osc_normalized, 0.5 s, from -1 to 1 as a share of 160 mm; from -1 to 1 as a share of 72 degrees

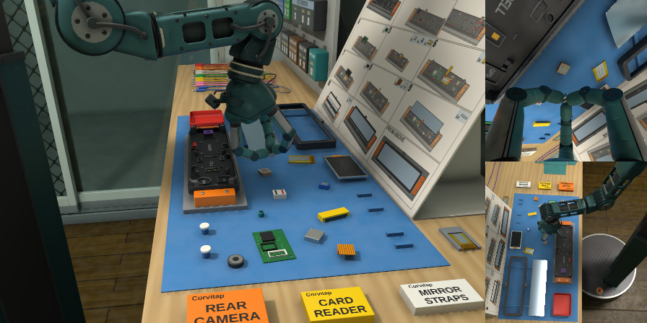R 345 268 56, 29 26 -92, 64 67 38, 8, tips 0 -13 136, 9 5 134, -12 7 136. Base. Camera 594 -423 370, -37 83 -41, 92 40 -2

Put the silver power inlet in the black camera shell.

[-0.151, 0.074, 0.019, -0.124, -0.117, 0.448, 1.00, 0.000, 0.000, 0.000, 0.000, 0.000, 0.000, 0.000, 0.000, 0.000, 0.000, 0.000, 0.000]
